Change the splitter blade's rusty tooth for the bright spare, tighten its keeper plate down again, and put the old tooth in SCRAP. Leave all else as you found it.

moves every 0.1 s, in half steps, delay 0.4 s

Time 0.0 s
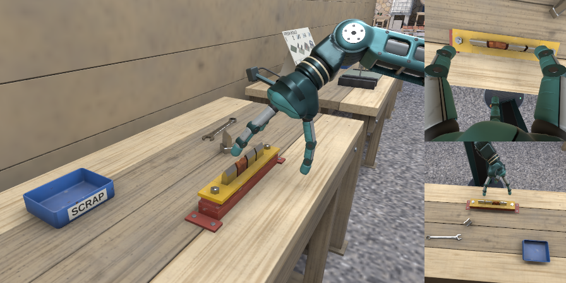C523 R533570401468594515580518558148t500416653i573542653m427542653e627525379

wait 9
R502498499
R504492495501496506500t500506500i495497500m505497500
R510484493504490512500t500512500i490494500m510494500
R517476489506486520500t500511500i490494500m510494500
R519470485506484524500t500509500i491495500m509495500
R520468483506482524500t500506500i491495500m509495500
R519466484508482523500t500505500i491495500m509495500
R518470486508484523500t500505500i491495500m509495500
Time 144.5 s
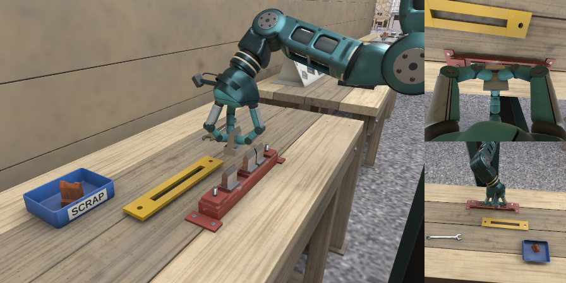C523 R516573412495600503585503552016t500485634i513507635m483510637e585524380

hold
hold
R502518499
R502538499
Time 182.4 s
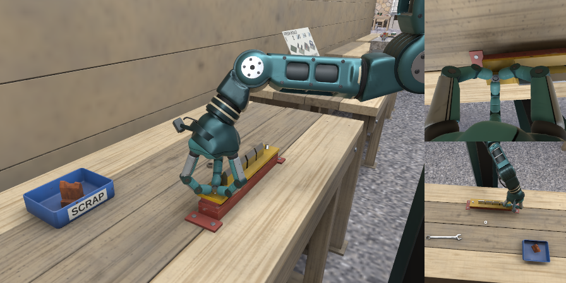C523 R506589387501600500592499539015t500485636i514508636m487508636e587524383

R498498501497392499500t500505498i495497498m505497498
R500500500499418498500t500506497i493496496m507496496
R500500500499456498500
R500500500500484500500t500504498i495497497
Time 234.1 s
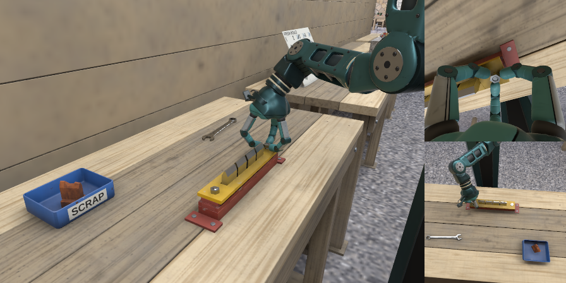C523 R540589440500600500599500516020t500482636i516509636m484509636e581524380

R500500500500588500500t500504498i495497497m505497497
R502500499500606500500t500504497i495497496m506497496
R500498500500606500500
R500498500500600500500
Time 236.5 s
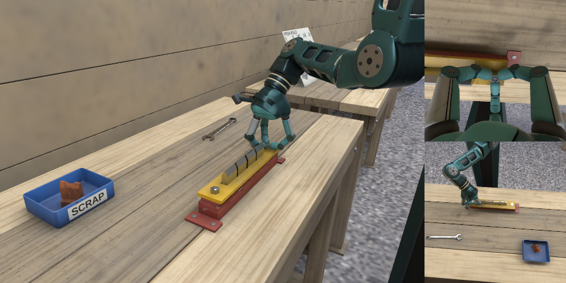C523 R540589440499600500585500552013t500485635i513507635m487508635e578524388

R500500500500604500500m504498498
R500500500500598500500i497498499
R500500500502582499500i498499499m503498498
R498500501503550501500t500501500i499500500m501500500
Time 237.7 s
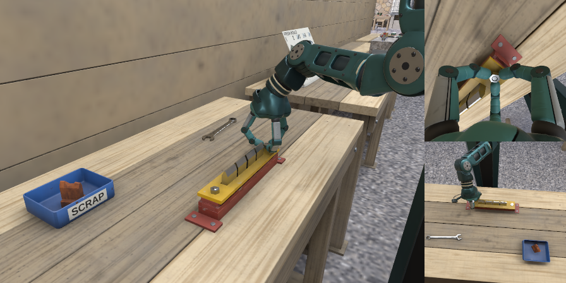C523 R540589440500600500596500474018t500482636i514508635m485509636e584523374

R498500501498474501500
R500498500500534500500t500504498i494497497m506497497
R500498500499582498500
R500500500500604500500i495497498
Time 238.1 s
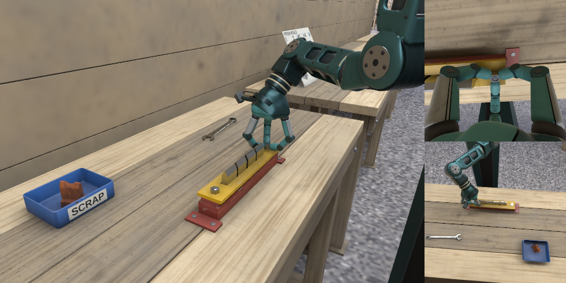C523 R540589440500600501589500545015t500484636i513508635m486508636e579524385

R500500500500608500500t500503498i496498498m504498497
R500500500500602500500t500502499i498499498m503498498
R500500500500594500500t500501500i499499499m502499499
R500500500501570502500i499500500m501499500
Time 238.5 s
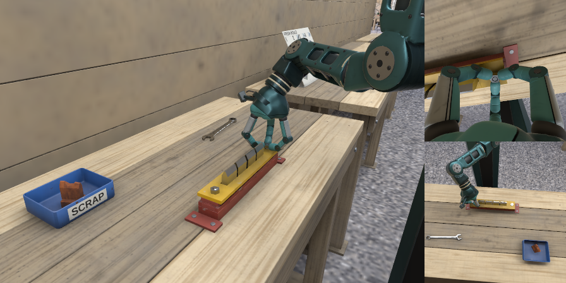C523 R540589440500600500599500515013t500485636i512507635m487508636e580524383

R498498501503536501500t500500499m501500500
R500500500500486500500t500499500i501500500m499500500
R500502500500440500500t500498499m499501499
R500502500500412500500t500498499i502501499m498501499
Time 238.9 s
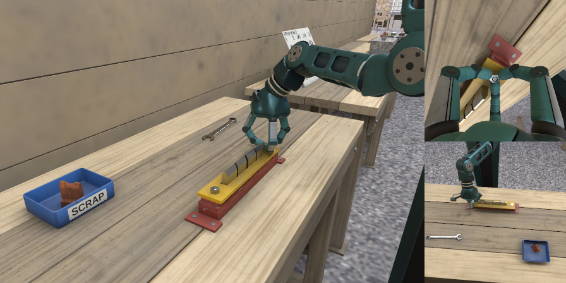C523 R540589440500600499584500446014t500485636i513507635m486508636e585523373

R498500501500398500500t500496500i504502500m497502500
R498498501500394500500t500501501i499499500m501499500
R498498501500392500500t500504499i495497498m505497498
R501500502500410500500t500507497i492495496m508495496
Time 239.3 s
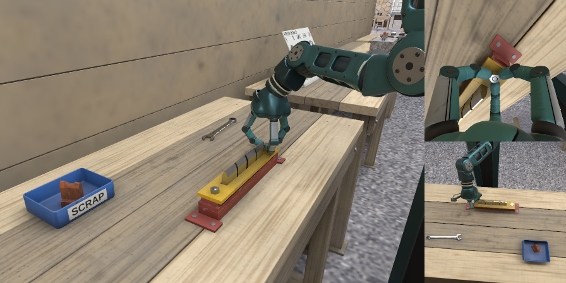C523 R540589440500600500593500463017t500483636i514508636m485508636e585523373

R500500500498446501500i493496496
R500500500500498500500t500504498
R500500500500556500500i495497497
R500500500500594500500
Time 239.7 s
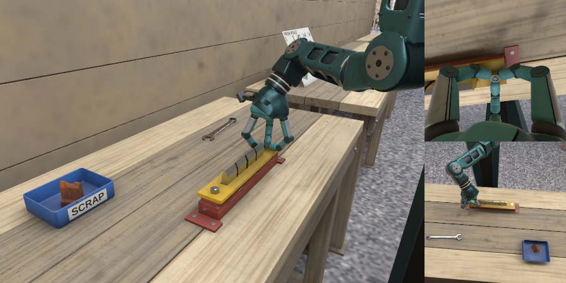C523 R540589440500600501592500538015t500484635i513508635m486508635e580524383

R500500500500608500500
R500500500500606500500t500503499i496498498m504497498
R500500500500600500500t500502499
R500500500500586500500i498499499m503498499
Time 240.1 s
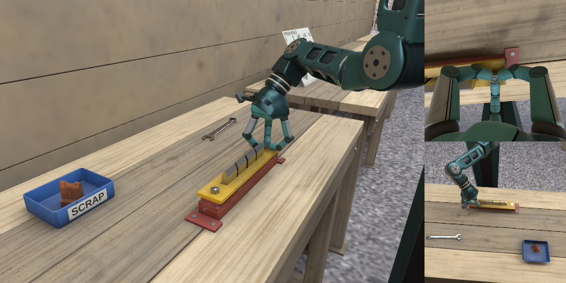C523 R540589440500600500597500526013t500485635i512507635m487508635e580524384

R498500501501556502500t500500499i499500499m501499499
R497500499501518502500t500499500i501500500m500500499
R500500500500468500500t500498500m499501500
R500500500500426500500t500498500i501501500m498501500
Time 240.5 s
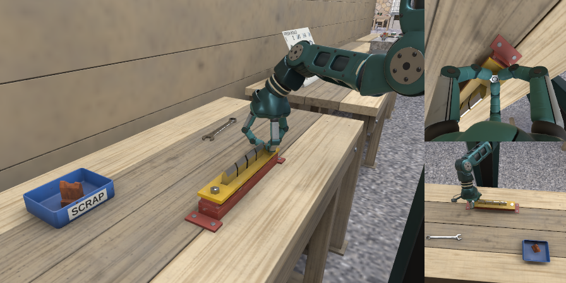C523 R540589440500600500588499453013t500485635i512507635m487508635e584523374

R498500501500404500500t500497500i502501500m498501500
R498500501500396500500t500501501i501500501m501500501
R500500500500392500500t500502500i498499499m502499499
R500500500500394500500t500504499i495497498m505497498
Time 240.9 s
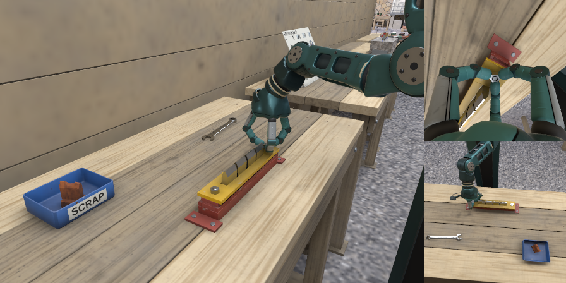C523 R540589440500600500589500454016t500483635i513508636m486508636e586523373

R498500501500424500500t500505497i493496495m506496495
R498500501498464501500i494496496m505497496
R500500500498522501500t500504498m506497497
R500498500499574498500
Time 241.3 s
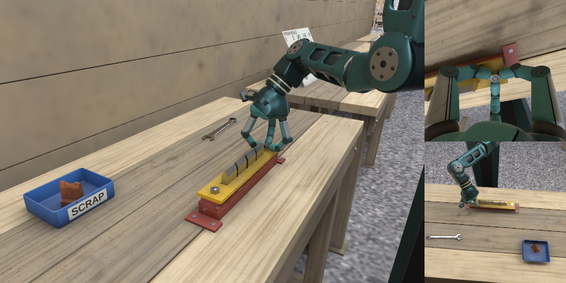C523 R540589440500600501596500528017t500483636i514508636m486508636e581524381

R500498500499602498500t500502500i497498499m503498499
R500500500500608500500t500502499m504498498
R500500500501604502500
R500500500500598500500m503498498
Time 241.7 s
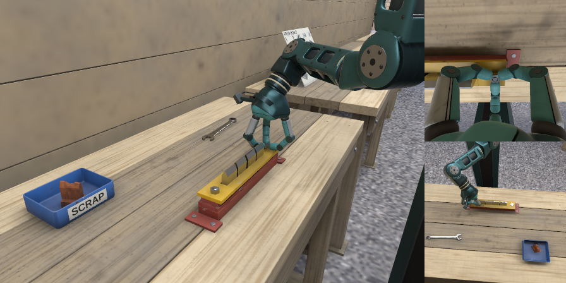C523 R540589440499600500593501537013t500485635i512507635m487508635e579524386

R500500500500576500500t500501499i498499499m502499499
R498500501503542501500t500501500i500500499m501500500
R500500500501496502500t500499500i501500500m499500500
R500500500500448500500t500498500i501501500m499501500
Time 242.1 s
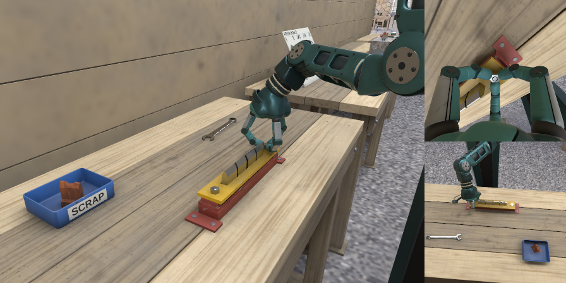C523 R540589440500600500592500462013t500485636i513507636m487508635e584523375

R500500500499416498500t500497500i502501500m498501500
R498500501500400500500t500497500i503502500m497502500
R498500501501394502500t500501500i500500501m501500500
R499500503500392500500t500504499i496498499m504498499
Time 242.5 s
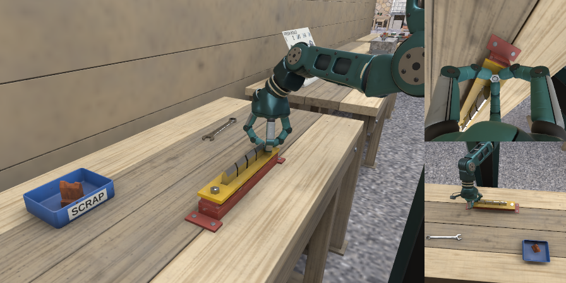C523 R540589440499600500584500446015t500484636i513508636m486508636e586523372

R501500502500404500500t500506498i493496497m507496497
R500498500500440500500t500505498i493496496m507496496
R500500500500474500500t500504498
Rt500503499i496498498m504498498
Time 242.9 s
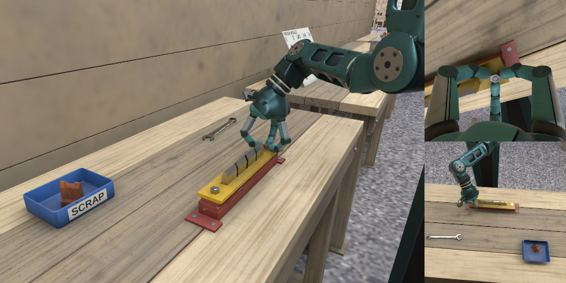C523 R540589440500600501599500516019t500482636i515509636m484509636e581524380

Rt500502499i498499499m503498499
Rt500501499m502499499
Ri499499499m501499499
R500500500499512498500
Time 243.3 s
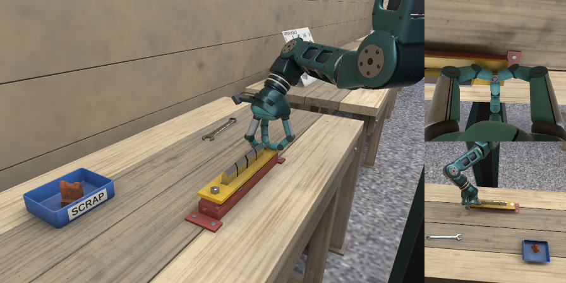C523 R540589440499600501585500552013t500485636i512507635m487507635e579524387

R500500500500552500500
R500500500500590500500
R500500500500606500500
R500500500500604500500i498499499m503498498
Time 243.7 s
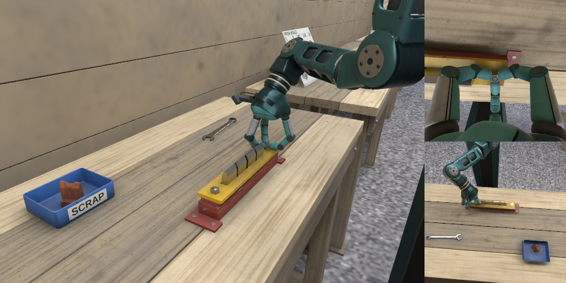C523 R540589440500600501586500551014t500485636i513507636m487508636e578524387

R500500500501600502500t500502499
R500500500501592502500
R498500501501564502500t500501500i499499500m501499500
Rt500499500i501500500m499500500
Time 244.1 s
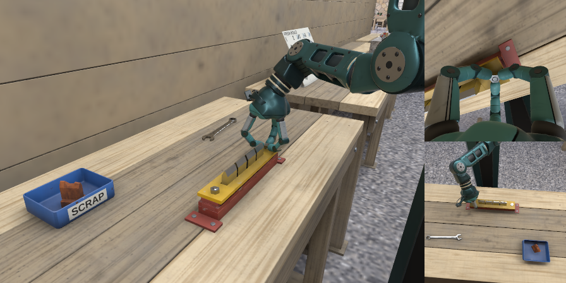C523 R540589440501600500600499490014t500485636i513507636m486508636e582524379

R500500500500476500500t500498500i501501500m499501500
R500500500500432500500t500497500i502501500m498501500
R498500501500408500500t500497500i502501500m498501500
R498500501500398500500t500499500
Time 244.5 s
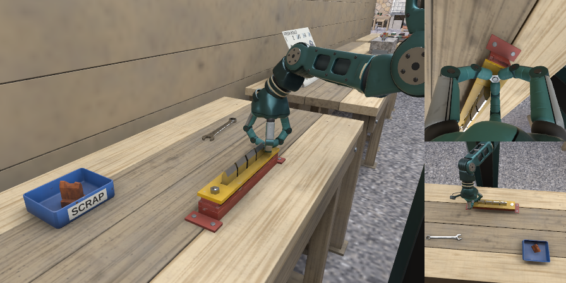C523 R540589440500600500580500440014t500485636i513507636m486508636e586523372

R500500500500394500500t500502500i499499500m501499500
R500500500500392500500t500504499i495497498m505497498
R500498500500416500500t500505498i493496496m507496496
R498498501498456501500t500504498i494496496
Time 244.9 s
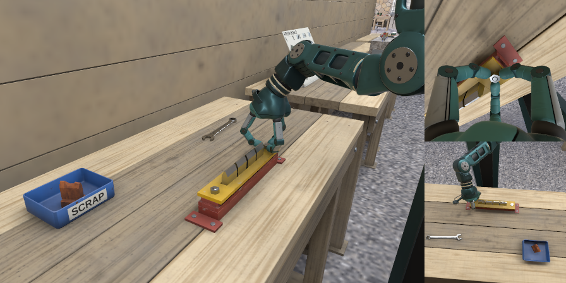C523 R540589440500600500599500485020t500481636i515509636m484509636e583524376

R500500500498512501500t500504498i494497497m506497497
R500500500500566500500t500502499i497498498m503498498
R500498500499598498500t500503499i496498498m504498498
R500500500500606500500t500502499i497498498m503498498
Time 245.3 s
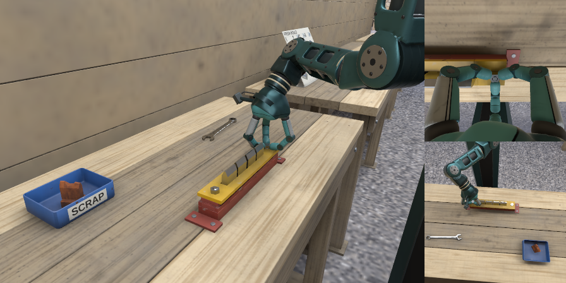C523 R540589440500600501587500549014t500484635i513507635m487508635e579524386

R500500500500604500500
R500500500500598500500
R498500501501582502500t500501499i498499499m502499499
R498498501503550501500t500501500i499500500m501500500
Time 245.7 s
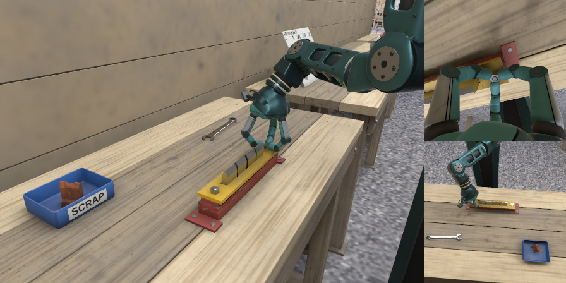C523 R540589440500600499600500502013t500485635i512507635m487508635e581524381

R499500498502508499500t500499500i501500500m499500500
R500500500500458500500t500498500i501501500m499501500
R500500500500422500500t500497499i502501499m498501499
R498500501500402500500t500497500i502501500m497501500
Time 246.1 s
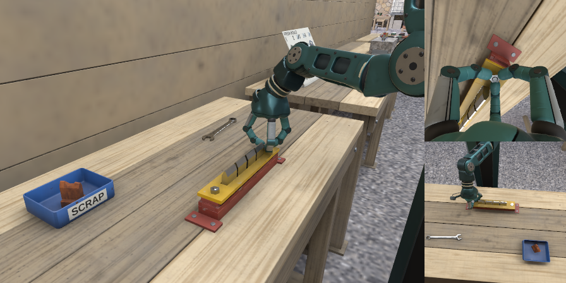C523 R540589440500600500581500442014t500485635i513507636m486508636e586523373

R498500501500394500500t500502501i500500501m501499501
R498500501500392500500t500503500i497498499m502499500
R500500500500398500500t500504498i494497497m505497497
R500500500498432501500t500504497i493496495m506496495
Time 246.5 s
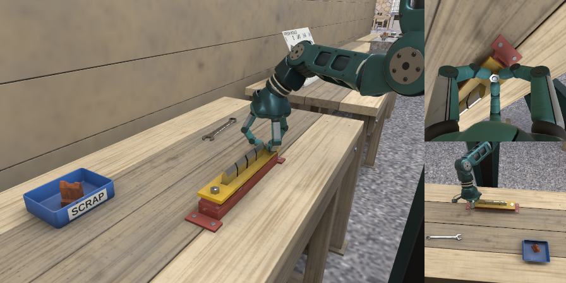C523 R540589440500600500596500473018t500482635i514508636m485509635e584523374

R500500500497476499500i494497496m505497496
R500500500499534498500t500504499m505497498
R500498500500580500500t500503499i496498498m504498499
R500498500500604500500t500502500i497498499m503498499
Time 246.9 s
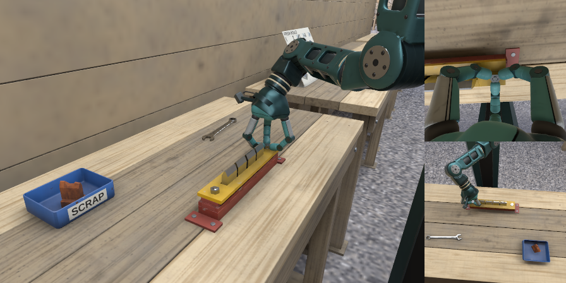C523 R540589440499600501589500545014t500484635i513507635m486508635e579524385

R500500500500608500500t500502499
R500500500500602500500
R500500500500594500500t500502499i497498498
R500500500503570501500t500501499i499499499m501499499
